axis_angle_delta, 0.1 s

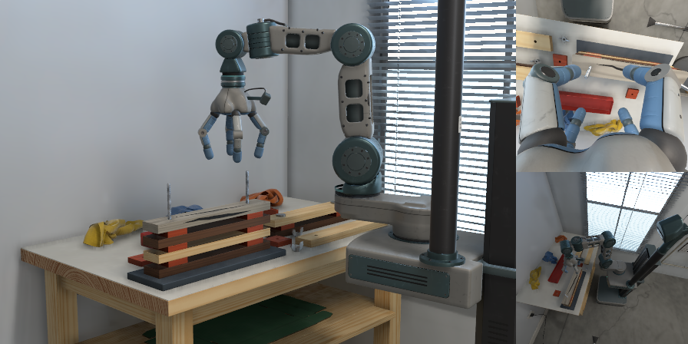R 499 146 1109, 0 0 -100, 67 74 0, 99, tips 0 -59 158, 59 0 158, 0 59 157, -59 0 157. Base. Camera -646 1482 1337, 62 -77 -16, -78 -62 0

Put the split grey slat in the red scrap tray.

position: 0.0 5.1 -0.1; rotation: 0.02 -0.04 -1.00 4.5; gripper: 10.0; thumb: 0.0 -0.1 0.0; index: 0.0 0.0 0.0; middle: 0.0 0.1 0.0; ring: -0.1 0.0 0.0
base: 0.0 0.0 0.0
